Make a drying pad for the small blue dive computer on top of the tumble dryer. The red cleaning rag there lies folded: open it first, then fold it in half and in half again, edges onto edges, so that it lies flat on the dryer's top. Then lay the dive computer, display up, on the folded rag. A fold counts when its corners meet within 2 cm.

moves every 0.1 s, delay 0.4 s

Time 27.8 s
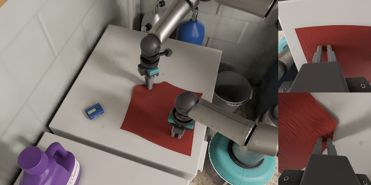C557 R506712399500600499459500591013e555626437 L531712339500600500406500534012e587639303

R492482518
R493470513
R496465508500499500500
R498475504
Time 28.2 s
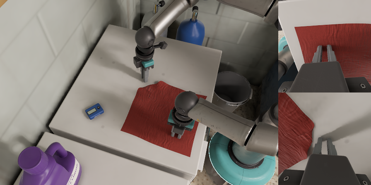C557 R503712407500600500459500591013e556626439 L531712339500600500406500534013e587639303

hold
hold
hold
hold
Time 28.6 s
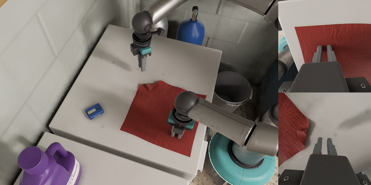C557 R501699412500600500458500591013e558623442 L531712339500600500406500534013e587639303

hold
R509500479
R518499459e496492492
R523499450
R522500452
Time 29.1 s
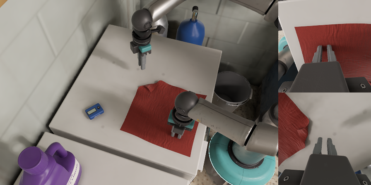C557 R501699412500600500458500591013e558622442 L531712339500600500406500534013e587639303

R520506456
R517512462
R511520476
R505525490
